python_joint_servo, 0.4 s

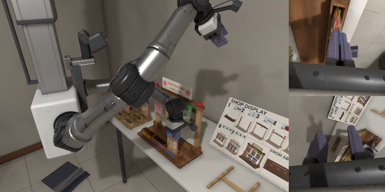R joints 140 34 -101 56 -82 86 65, 611 -330 659, 71 0 -71, -49 -72 -49, 38. L joints 98 -15 -100 60 101 -83 1, 517 -193 163, 3 1 -100, -95 -30 -3, 1. Torso joints 188. Camera 120 -941 801, 27 86 -44, 94 -32 -4
right.servo_j([2.446, 0.596, -1.756, 0.980, -1.434, 1.504, 1.134])
right.gripper.move(0.038)
left.servo_j([1.704, -0.261, -1.747, 1.047, 1.760, -1.454, 0.022])
left.gripper.move(0.001)
torso.move(0.188)

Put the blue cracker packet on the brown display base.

left.servo_j([1.695, -0.263, -1.751, 1.045, 1.755, -1.450, 0.022])
left.gripper.move(0.000)
